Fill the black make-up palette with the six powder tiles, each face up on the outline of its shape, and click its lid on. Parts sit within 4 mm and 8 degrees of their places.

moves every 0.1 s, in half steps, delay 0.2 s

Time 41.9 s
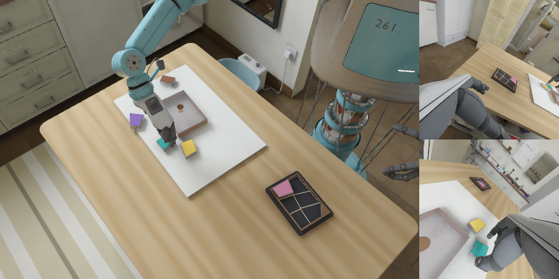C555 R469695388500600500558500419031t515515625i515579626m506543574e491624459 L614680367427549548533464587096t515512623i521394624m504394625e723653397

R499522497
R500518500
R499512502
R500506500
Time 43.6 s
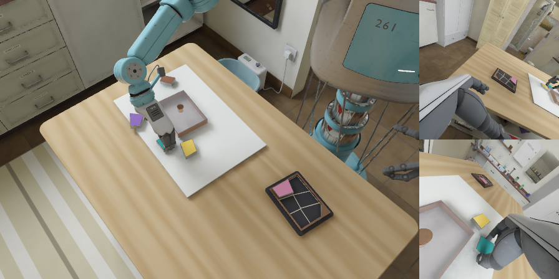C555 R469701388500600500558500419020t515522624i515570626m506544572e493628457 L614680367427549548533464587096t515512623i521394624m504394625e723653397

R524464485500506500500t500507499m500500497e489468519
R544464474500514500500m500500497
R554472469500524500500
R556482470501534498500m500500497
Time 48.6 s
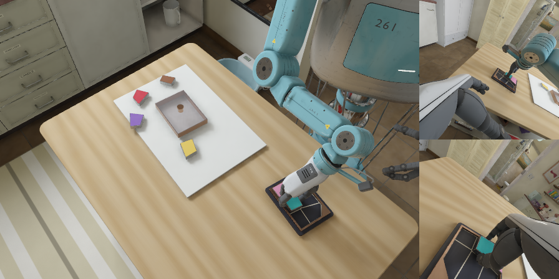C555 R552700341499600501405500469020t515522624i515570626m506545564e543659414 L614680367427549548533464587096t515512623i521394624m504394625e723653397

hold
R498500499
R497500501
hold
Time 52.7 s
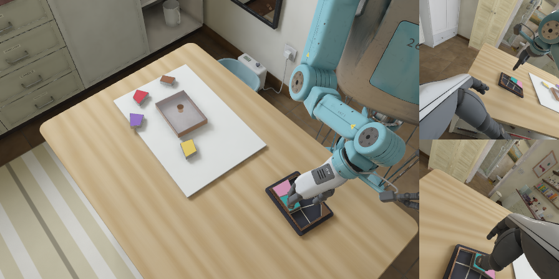C555 R554683332499600501402499482027t515518625i515576626m506544574e565660403 L619680349434549558545464582096t515512623i521394624m504394625e732653364

hold
hold
R492494512t500501500e514508509
R481488524500504500500e523516520
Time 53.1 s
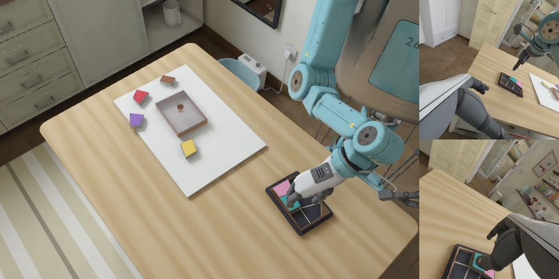C555 R554683333499600501402499482027t515518625i515576626m506544574e564661403 L619680349434549557544464582096t515512623i521394624m504394625e732653364

R468490547498510499500e525524535
R453494564496518500500e522528546
R447498572493526501500e523528549
R448500575491534500500e522522546
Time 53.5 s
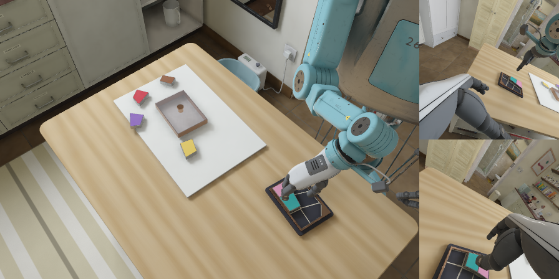C555 R550681338500600500401500485027t515518625i515576626m506544574e568663407 L619680349434549557544464582096t515512623i521394624m504394625e732653364

R451504574491538500500e519518543
R452504572490538502500e514514540
R451506569490536502500e510512538
R452506568492536503500
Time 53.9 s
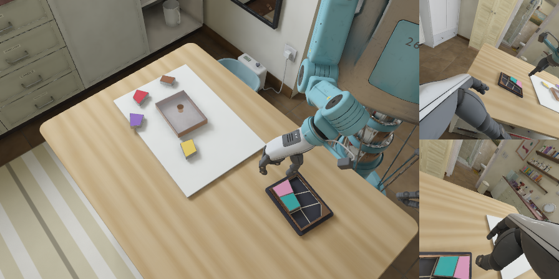C555 R539681353500600494400500508026t515518625i515576626m506544574e573668417 L619680349434549557544464582096t515512623i521394624m504394625e732653364

R452506568491536505500
R452506570491538505500
R452506570491538505500
R452506570493536505500
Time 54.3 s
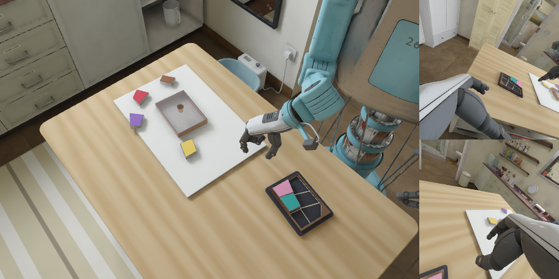C555 R529682368495599487406500534026t515518625i515576626m506544574e574671426 L619680349434549557544464582096t515512623i521394624m504394625e732653364

R452508568493536505500
R452508568492536507500e495504529
R453508568494536508500e493504528
R453508568494536508500e496502522
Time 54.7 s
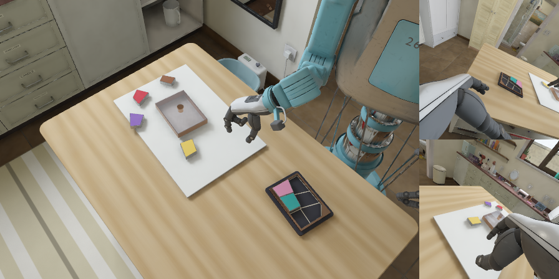C555 R518683383488598483419500558026t515518625i515576626m506544574e575672432 L619680349434549557544464582096t515512623i521394624m504394625e732653364

R454510567494538508500e498500517
R452510566494538508500
R452510568496536509500
R452510568496536509500
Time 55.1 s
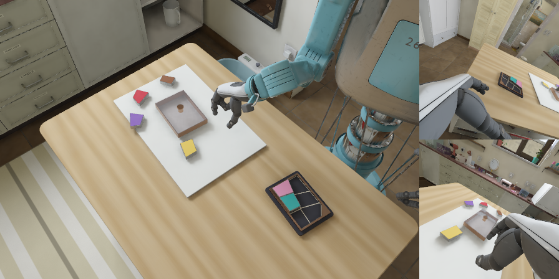C555 R508685397478596482438500578026t515518625i515576626m506544574e574673437 L619680349434549557544464582096t515512623i521394624m504394625e732653364

R454510567496536509500
R453510564497536510500e484498506
R452512566497536510500e479498506
R452512566497536510500e479498503
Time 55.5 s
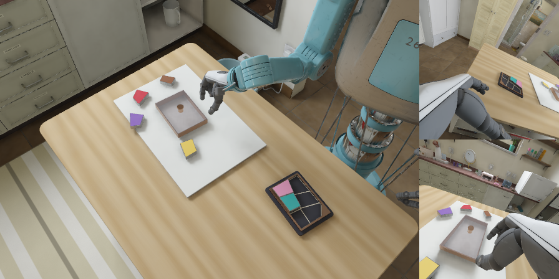C555 R497687412468594486461500592026t515518625i515576626m506544574e573672439 L619680349434549557544464582096t515512623i521394624m504394625e732653364

R453512564499536511500e476498499
R453512564499538511500e470496497
R451514565499538511500
R450514567502534510500
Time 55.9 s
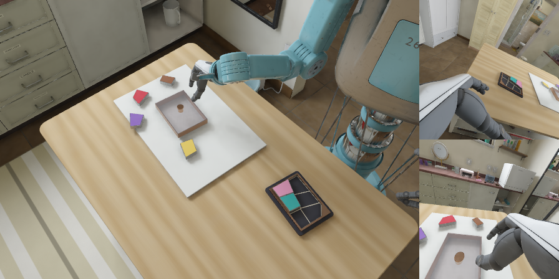C555 R485690428457590495490500599026t515518625i515576626m506544574e567672439 L619680349434549557544464582096t515512623i521394624m504394625e732654364

R452516563503528508500
R454514558501520507500
R464514547500512504500
R475514532
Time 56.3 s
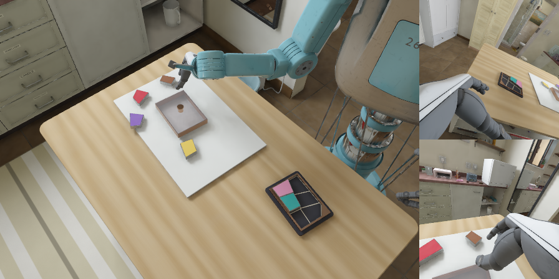C555 R476692440452588506511500599026t515518625i515576626m506544574e561671439 L619680349434549557544464582096t515512623i521394624m504394625e732653364

R485508517
R493504505
R497502501
R499502502
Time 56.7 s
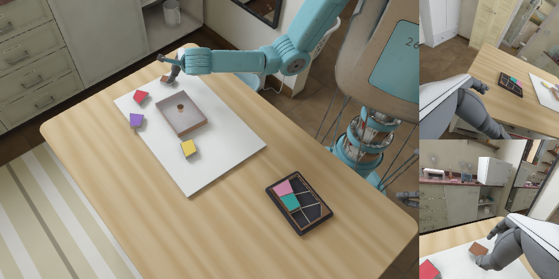C555 R469695448451587508517500599026t515518625i515576626m506544574e557669440 L619680349434549557544464582096t515512623i521394624m504394625e732653364

hold
R500500500
hold
hold
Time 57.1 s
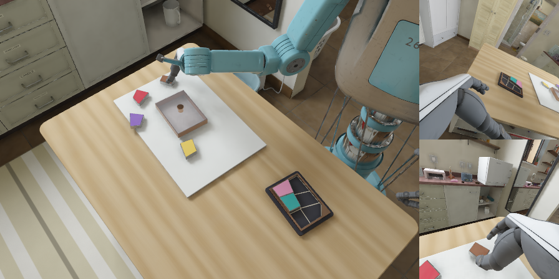C555 R469695448451587508517500599026t515518625i515576626m506544574e557669440 L619680349434549557544464582096t515512623i521394624m504394625e732653364

R494510499
R487520500
R486522502
R490520502
R496516500
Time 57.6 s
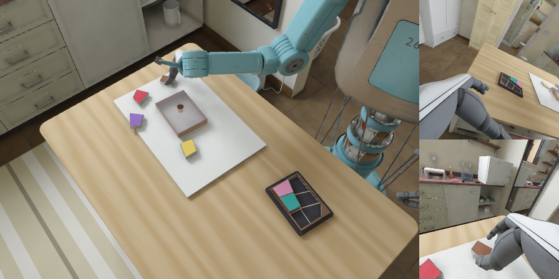C555 R467699448451587508517500599026t515518625i515576626m506544574e556669440 L619680349434549557544464582096t515512623i521394624m504394625e732653364

R498512499e497498505
R500508500
R502504501
hold
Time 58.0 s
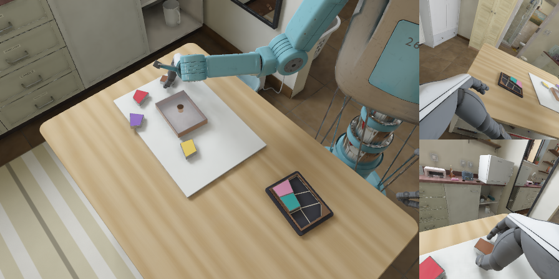C555 R466701448451587508517500599026t515518625i515576626m506544574e555669440 L619680349434549557544464582096t515512623i521394624m504394625e732653364

Rt500503500i500495500
Rt500505500i500492500
Rt500505500
Rt500505500i500492499
Rt500505500i500492500
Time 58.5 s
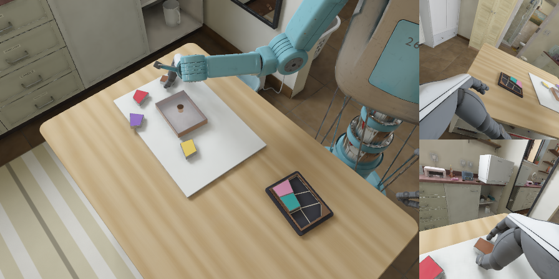C555 R466701448451587508517500599022t515521625i515572626m506544574e555669441 L619680349434549557544464582096t515512623i521394624m504394625e732653364

Rt500505500i500493500
Rt500503499i500496499
Rt500507498i501493497m500500497
R500498500
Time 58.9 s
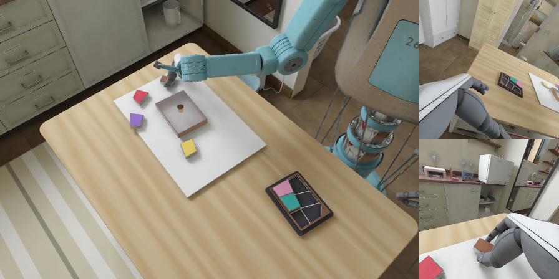C555 R467701448451587508517500599016t515524625i515566627m506544574e555669441 L619680349434549557544464582096t515512623i521394624m504394625e732653364

R501484498t501510498i501491498m500500497
R503468495m500500497
R516458477500498500500
R534454458500492500500m500500497
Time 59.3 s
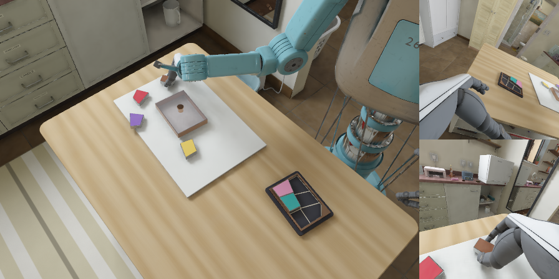C555 R467699448451587508517500599015t515524624i515565626m506544571e555669440 L619680349434549557544464582096t515512623i521394624m504394625e732653364

R546460442500480500500
R553468437500470500500m500500497e546512507
R551478436500464500500e548512516
R546486442500462500500m500500497e544510519
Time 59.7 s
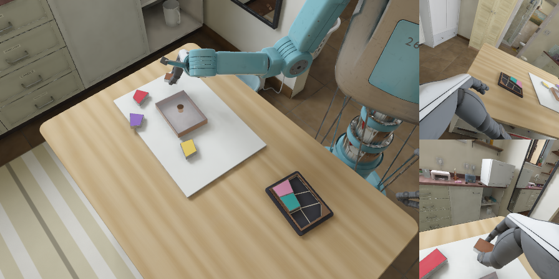C555 R474690438450587503507500600015t515524624i515565626m507544568e562671439 L619680349434549557544464582096t515512623i521394624m504394625e732653364

R545490444500462500500e543508521
R544490446500462500500
R544492446500460500500
R543494443500460500500
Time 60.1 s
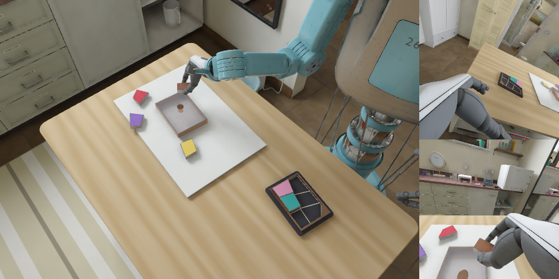C555 R484687425451586490479500598015t515524624i515565626m507544565e571672444 L619680349434549557544464582096t515512623i521394624m504394625e732653364

R543494443500462500500
R542494445500462500500e511498537
R542496445498462499500e486494556
R541498444498460499500e469490558
